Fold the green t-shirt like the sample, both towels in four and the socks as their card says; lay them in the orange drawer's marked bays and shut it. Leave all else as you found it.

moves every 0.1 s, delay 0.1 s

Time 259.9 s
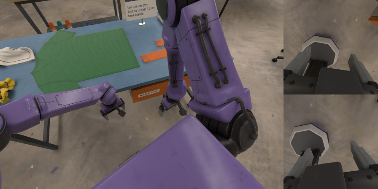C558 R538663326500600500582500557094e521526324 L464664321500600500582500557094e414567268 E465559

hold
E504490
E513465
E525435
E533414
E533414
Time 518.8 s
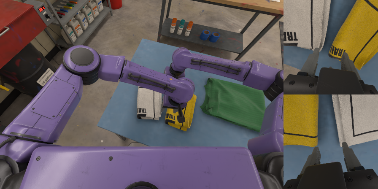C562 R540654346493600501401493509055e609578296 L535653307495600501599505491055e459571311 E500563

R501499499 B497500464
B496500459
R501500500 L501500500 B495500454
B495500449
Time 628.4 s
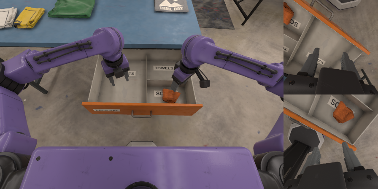C562 R545623327500600501578499562056e619575287 L476621331500600500407500463055e398575301 E500563

hold
hold
hold
hold
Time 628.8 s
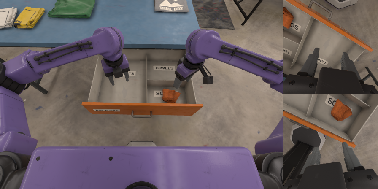C562 R546621328500600500581500558056e619573286 L476621331500600500405500468055e398576301 E500563

B500500504
B500500512
B501500522
B501500531
L498500500 B501500539
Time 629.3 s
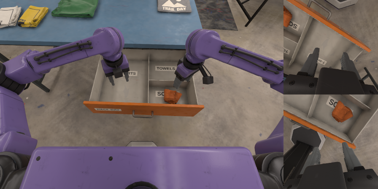C562 R546621328500600500581500558056e619573287 L476621331500600500405500468055e398576301 E500563

R499500500 B501500547
R499500500 B502500555
B502500562
B502500568
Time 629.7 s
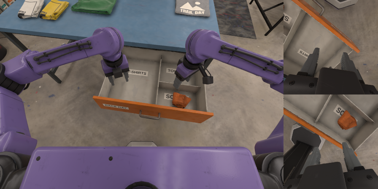C562 R546621328500600500581500558056e619573287 L476621331500600500405500468055e398575301 E500563

R499500500 L499500500 B502500573
B502500577
B502500581
B502500584
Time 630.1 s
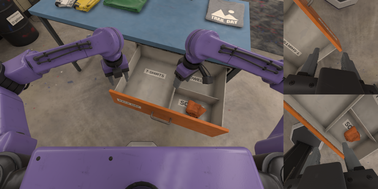C562 R546621328500600500581500558056e619573287 L476621331500600500405500468055e398575301 E500563

R499500500 B503500586
B503500587
B503500587
B502500586
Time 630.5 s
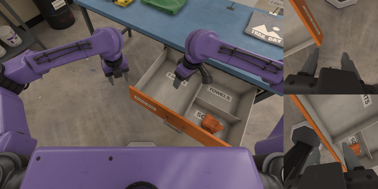C562 R546621328500600500581500558056e619573287 L476621331500600500405500468055e398575301 E500563

B502500583
B502500580
B503500576
B503500572
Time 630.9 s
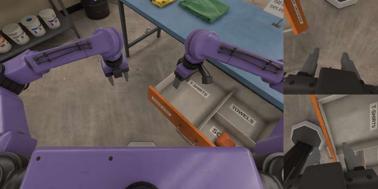C562 R546621328500600500581500558056e619573287 L476621331500600500405500468055e398575301 E500563

B502500566
B502500560
R501499499 B502500552
B501500545
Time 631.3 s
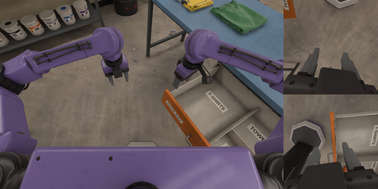C562 R546621328500600500581500558056e619573287 L476621331500600500405500468055e398575301 E500563

B501500536
L501500500 B501500528
R501500499 B501500519
B500500510
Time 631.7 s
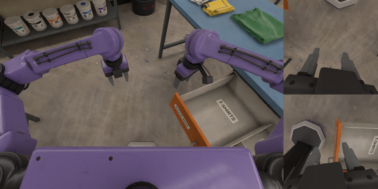C562 R546621328500600500581500558056e619573287 L476621331500600500405500468055e398575301 E500563

L501500500 B502500503
B507500499
R501500500 L501500500 B514500499
B521500500
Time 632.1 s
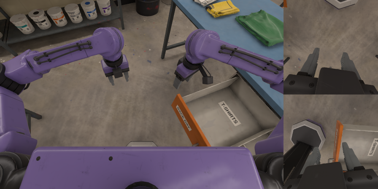C562 R546621328500600500581500558056e619573287 L476621332500600500405500468055e398576302 E500563

B528500501
B535500501
L500500501 B541500501
B547500501
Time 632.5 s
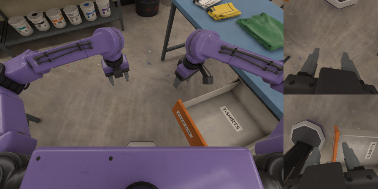C562 R546621328500600500581500558056e619573287 L476621331500600500405500468055e398575302 E500563

B552500500
B558500500
B562500500
B566500501
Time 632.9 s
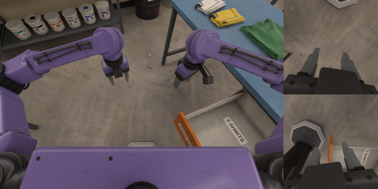C562 R546621328500600500581500558056e619573287 L476621331500600500405500468055e398575302 E500563

B570500501
B573500501
B574500500
B575500500
